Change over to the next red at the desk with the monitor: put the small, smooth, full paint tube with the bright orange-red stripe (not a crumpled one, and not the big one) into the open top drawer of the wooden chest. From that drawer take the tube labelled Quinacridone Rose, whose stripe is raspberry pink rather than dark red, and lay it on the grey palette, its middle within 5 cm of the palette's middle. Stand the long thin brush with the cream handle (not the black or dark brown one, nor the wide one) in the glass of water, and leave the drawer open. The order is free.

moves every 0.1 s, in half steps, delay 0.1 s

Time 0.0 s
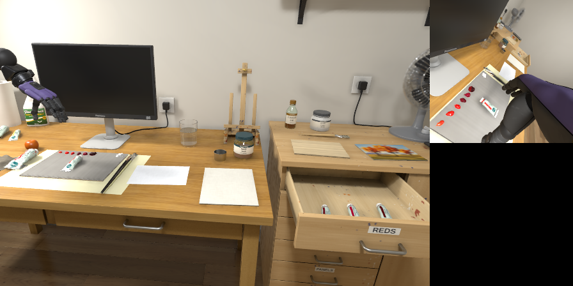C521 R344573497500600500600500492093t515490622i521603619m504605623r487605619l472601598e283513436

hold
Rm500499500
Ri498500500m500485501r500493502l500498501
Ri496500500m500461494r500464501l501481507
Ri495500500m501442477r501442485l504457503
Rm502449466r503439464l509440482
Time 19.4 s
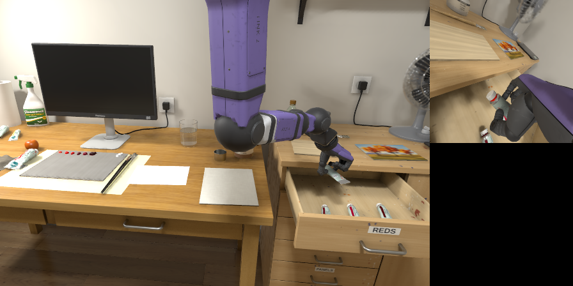C521 R592604456499600506593499537005t517529604i518566606m507532570r492529564l483531556e510541384

R506552520504516498500
R512570529
R517574533496496502500
R514574523495488504500
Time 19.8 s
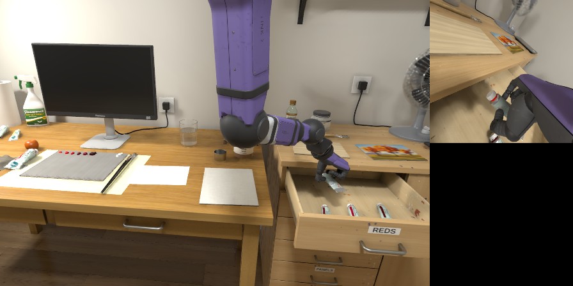C521 R594617461500600508596498529005t517529604i518566606m507532570r492529564l483531556e516540392

R510566514496490502500
R502556504
R499542502
R498528499
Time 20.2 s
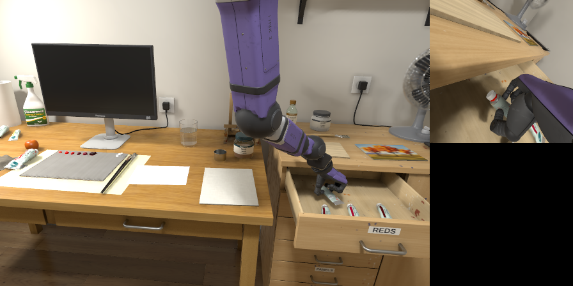C521 R596630463498600505594500534005t517529604i518566606m507532570r492529564l483531556e521539397

R500514500
hold
Rt501506498
hold
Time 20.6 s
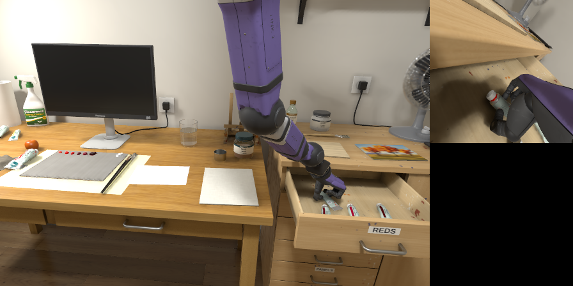C521 R595634463498600505594500534005t517529604i518566606m507532570r492529564l483531556e523538399

Rt501504498i501493497
R500500500t500502499i500498499r500500499
Rt500500499i500501500r500501500l501500500
Rt499498500i500503500r499500500l499500500
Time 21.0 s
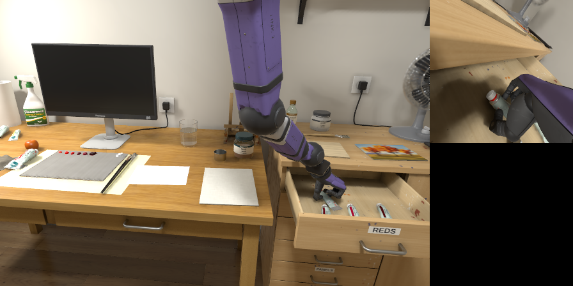C521 R595634463498600505594500534005t518529604i518566606m507532570r492529564l483531556e523538399

Rt499496500i500503500r500500499l499500500
Rt499495501i500504500r500500499l500500501
Rt499492502i499509500m500501508r500500503l500501504
Rt499494501m499501511r500499507l500501506
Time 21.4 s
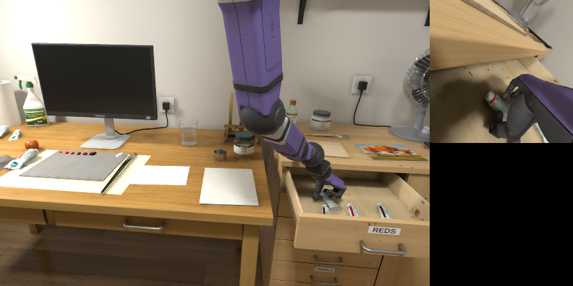C521 R595634463498600505594500534011t517525604i518570606m507532570r492529564l482531556e523538399

Ri499505500m499503512r499501510l500501510
Ri499501499m499503509r499501506l500500506
R500496500r499502507l500501508
R500468500m500502503r500501503l500500505
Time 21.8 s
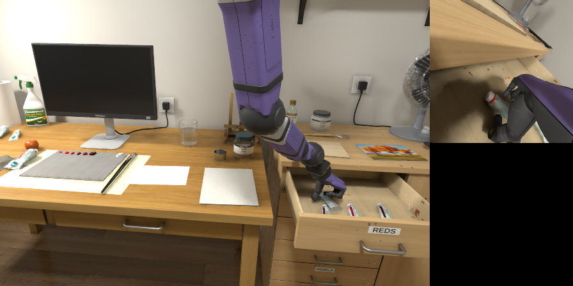C521 R595634463498600505594500534021t516520606i517577606m506535583r492530573l482532565e523538399

R502442497500502500500r500501503l500501504
R513442477500512500500m500501501
R527456458500526500500
R536476445499534502500
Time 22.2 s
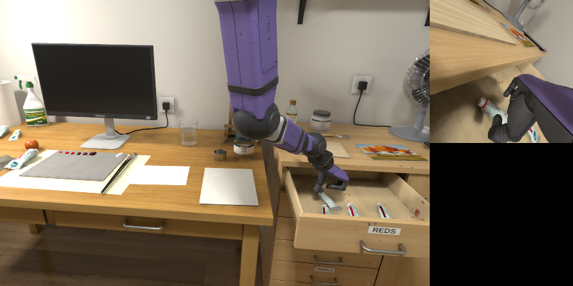C521 R597623460499600505596500528022t516520606i517577605m506536586r491531578l482532570e518540394

R537494443500534500500
R538502441498536499500
R536502442498536499500
R531500456500528500500
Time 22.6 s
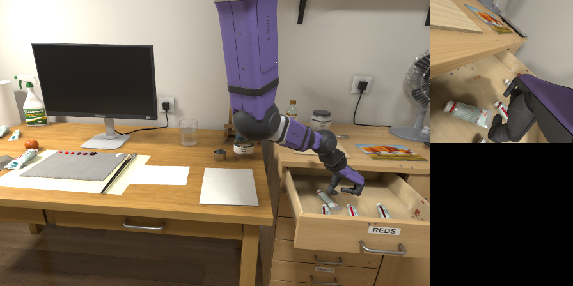C521 R605621449500600505600500505022t516520606i517577605m506536586r491531578l481532570e520539394

R523502465500522500500
R512500482
hold
hold
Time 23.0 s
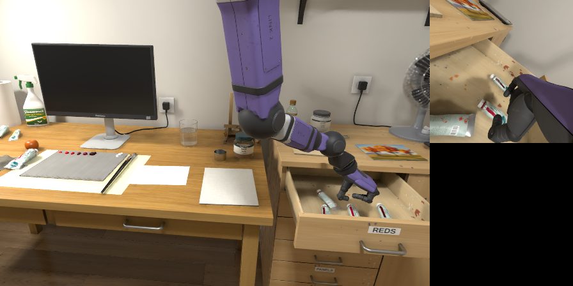C521 R610621441501600506599500488022t516520606i517577605m506536586r491531578l481532570e522539395

hold
R502524501
R502546501
R502548501
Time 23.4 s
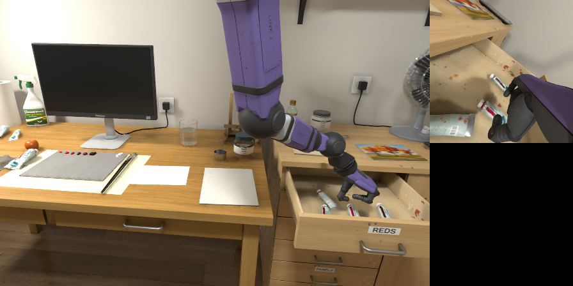C521 R610623441501600505599500489022t516520606i517577605m506536586r491531578l481532570e523538396

R502542501
R502534501
R500528500
R498516499
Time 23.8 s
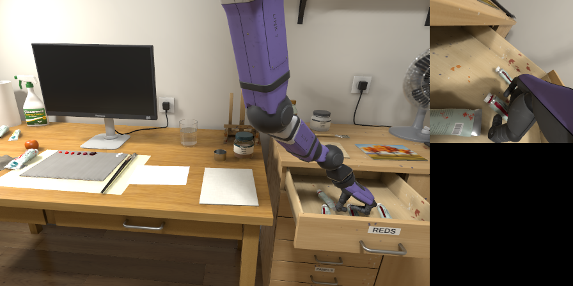C521 R610633442501600505599500489022t516520606i517577605m506536586r491531578l481532570e528536401

hold
hold
Rt500504498i500496500
Rt501504498
Rt501504499i501495500
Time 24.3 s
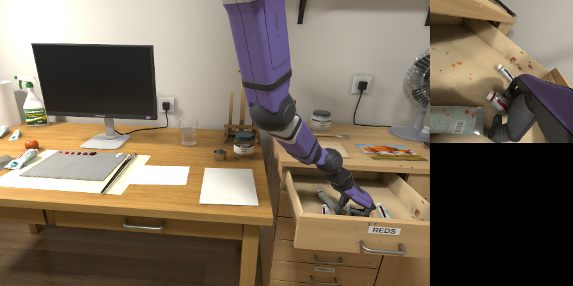C521 R610635441501600505599500489019t516522605i517575605m506536586r491531578l481532570e529536401

Rt501505500i501495500
Ri501495500
Ri500495500
Ri500495500
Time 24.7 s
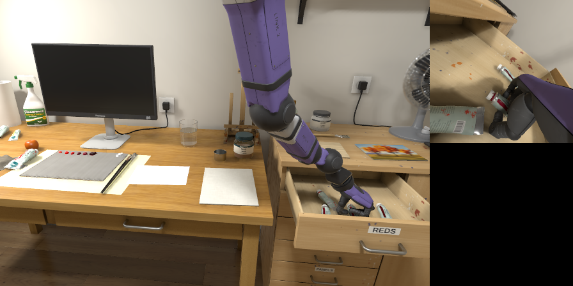C521 R610635441501600505599500489011t517527604i518570605m506536586r491531578l481532570e529536401

Rt500502500i500495500
Rt500499499i500499499
Rt500502498i501497498m500499498r500499498l501500499
Rt500505498i501494497m500498496r500499496l502499496
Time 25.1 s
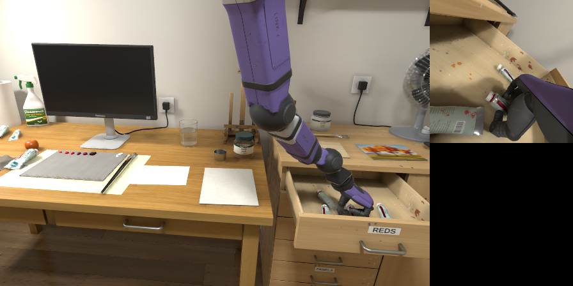C521 R610635441501600505599500489010t517526604i518567605m506536586r491531578l482532570e529536401

Rm500498496
R502496501t501507498i501493497m500498496r500499496l502499496
R502474501i501493497m500498496r500499496l502500496
R501448503m500499496r500499496l501499496
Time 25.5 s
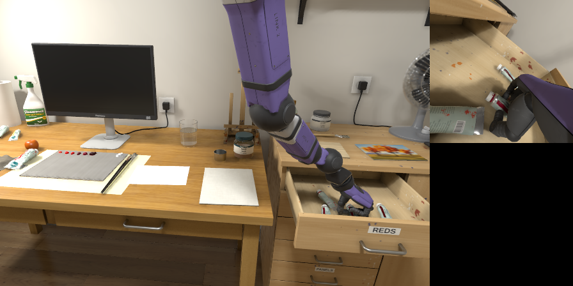C521 R610634441501600505599500489007t518528604i518566605m506534581r492530574l483531565e527537400

R498432511m501499496r500499496l501499496
R499424523m501499496r500499496l500499496
R500418536497500501500m500499496r500499496
R498420544m500499496r500499496
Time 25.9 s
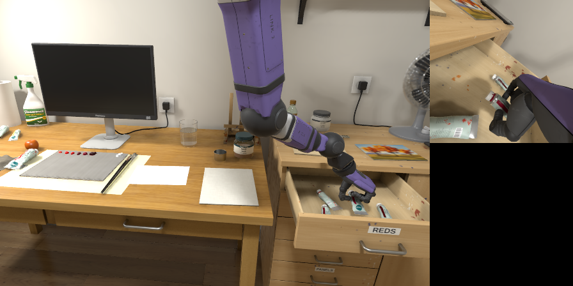C521 R610621444501600506599500489006t518528604i518566605m507533577r492529570l484530560e523538397

R499432542m500499496r500500496l500501498
R499450531
R499474516m500500497r500500497
hold
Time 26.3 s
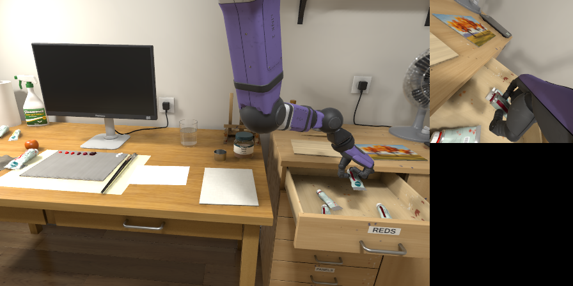C521 R610605453501600504599500489005t518528604i518566605m507532572r492528566l483531557e524537401

Rm500501498r500500497
hold
hold
B497500500
B493500500
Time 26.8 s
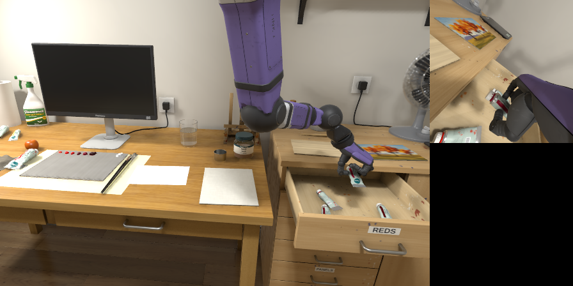C521 R610605453500600504599500489006t518528604i518566605m507532570r492528564l483531557e524537402

B488500500
B483500500
B478500500
B473500500
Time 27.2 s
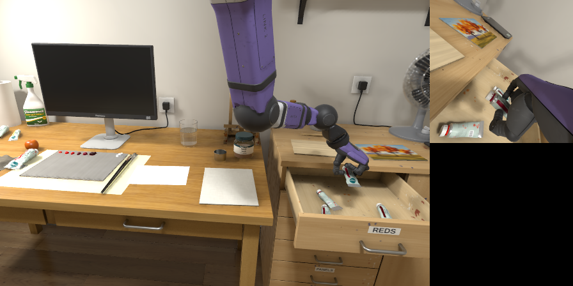C521 R604605453500600504599500489006t518528604i518566605m507532570r492528564l483531556e516537402

B469500500
B464501500
B460501500
B456500500
